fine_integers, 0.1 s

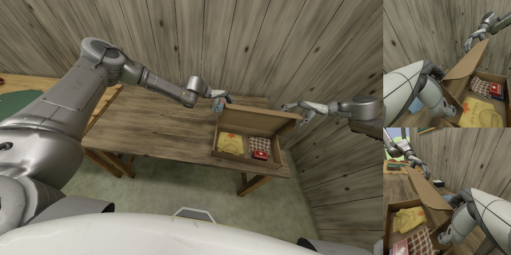R 638 -415 242, -13 45 -88, 79 59 18, 68, tips 12 8 134, 25 93 136, 7 93 135, -12 94 132. L 664 -97 242, -20 -43 -88, -69 70 -19, 69, tips 12 -8 134, 25 -93 135, 6 -93 135, -11 -94 132. Base. Head 9 52. Camera 132 9 735, 61 9 -79, 15 -99 0
63824,-41509,24220,-11959,-25010,-5114,6830,1168,840,13387,2481,9285,13556,664,9294,13536,-1157,9398,13154,66368,-9704,24190,9885,-25644,4817,6924,1154,-753,13390,2481,-9258,13531,646,-9336,13521,-1115,-9352,13150,0,0,0,1501,9001

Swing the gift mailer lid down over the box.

63629,-41011,24134,-11919,-25001,-5290,6723,1167,933,13388,2484,9245,13557,666,9274,13533,-1162,9416,13154,65954,-10169,24090,9865,-25735,4966,6763,1164,-919,13396,2484,-9277,13531,650,-9316,13519,-1117,-9332,13150,10,14,-1,1497,9001
